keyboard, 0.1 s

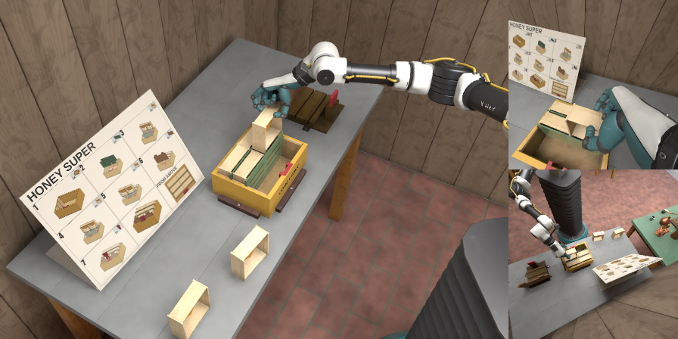R 37 948 1013, -26 87 -43, -87 -1 49, 20, tips 17 22 107, 17 69 108, 7 45 63, -10 43 56, -22 42 51. Base. Camera 1163, 0 76 65, 100 0 0

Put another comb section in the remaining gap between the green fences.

> a1 f3 x15
